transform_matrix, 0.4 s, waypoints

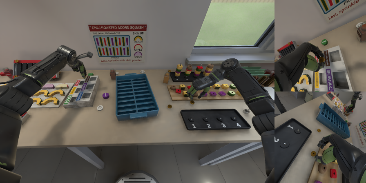R 521 -358 63, -2 0 -100, -3 100 0, 35, tips 15 21 125, 24 72 125, 6 72 125, -10 41 66, -22 39 59. L 688 374 107, -2 1 -100, -93 -38 1, 18, tips 15 -30 124, 24 -62 125, 6 -63 125, -10 -43 56, -22 -42 51. Base. Head 0 44. Camera 108 0 512, 72 0 -70, 0 -100 0
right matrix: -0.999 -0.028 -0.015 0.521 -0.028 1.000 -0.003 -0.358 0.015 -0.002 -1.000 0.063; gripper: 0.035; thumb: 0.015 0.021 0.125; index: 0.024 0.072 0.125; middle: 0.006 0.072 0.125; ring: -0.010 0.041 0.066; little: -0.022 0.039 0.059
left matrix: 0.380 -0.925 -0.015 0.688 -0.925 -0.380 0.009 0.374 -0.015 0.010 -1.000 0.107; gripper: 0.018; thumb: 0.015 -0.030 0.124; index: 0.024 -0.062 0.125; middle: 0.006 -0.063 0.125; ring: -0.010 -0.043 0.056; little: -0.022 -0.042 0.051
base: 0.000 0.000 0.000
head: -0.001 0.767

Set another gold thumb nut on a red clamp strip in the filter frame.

right matrix: -1.000 -0.027 -0.015 0.521 -0.027 1.000 -0.004 -0.359 0.015 -0.003 -1.000 0.054
left matrix: 0.380 -0.925 -0.015 0.687 -0.925 -0.380 0.010 0.374 -0.015 0.010 -1.000 0.107; gripper: 0.003; thumb: 0.016 -0.042 0.121; index: 0.023 -0.055 0.123; middle: 0.006 -0.057 0.123; ring: -0.011 -0.042 0.056; little: -0.021 -0.042 0.051
